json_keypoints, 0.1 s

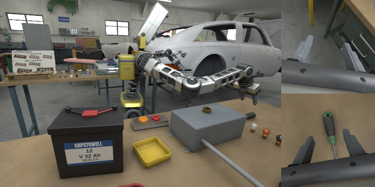R 597 -416 125, 52 13 -85, 23 -97 0, 60. L 472 192 197, 67 -38 -64, -50 -87 0, 62. Base. Camera -128 -1080 426, 15 93 -34, 99 -15 2
{"right": {"points": [535.1, -431.1, 226.3, 587.8, -377.1, 124.8, 606.4, -454.9, 124.6]}, "left": {"points": [392.3, 238.2, 273.4, 451.7, 156.5, 196.7, 492.5, 227.6, 196.4]}, "base": [0.0, 0.0, 0.000]}

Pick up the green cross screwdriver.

{"right": {"points": [536.5, -430.9, 216.2, 589.6, -377.1, 114.8, 608.1, -454.9, 114.6]}, "left": {"points": [392.3, 238.3, 273.6, 451.8, 156.7, 196.9, 492.5, 227.9, 196.6]}, "base": [-0.1, 0.0, 0.000]}
